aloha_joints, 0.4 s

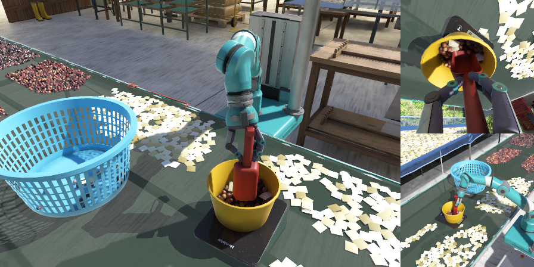R joints -25 46 40 -16 93 -135, 546 279 169, 18 30 -94, -67 73 11, 10, tips 0 -12 121, 10 8 122, -10 16 122. Torso joints 507. Camera 1053 545 608, -65 -52 -55, -62 79 -2
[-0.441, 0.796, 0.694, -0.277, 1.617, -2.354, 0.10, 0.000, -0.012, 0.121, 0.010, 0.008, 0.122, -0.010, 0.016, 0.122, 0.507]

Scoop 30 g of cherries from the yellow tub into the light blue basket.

[-0.436, 0.807, 0.665, -0.291, 1.663, -2.376, 0.00, 0.000, 0.005, 0.112, 0.010, 0.004, 0.120, -0.010, -0.009, 0.109, 0.507]
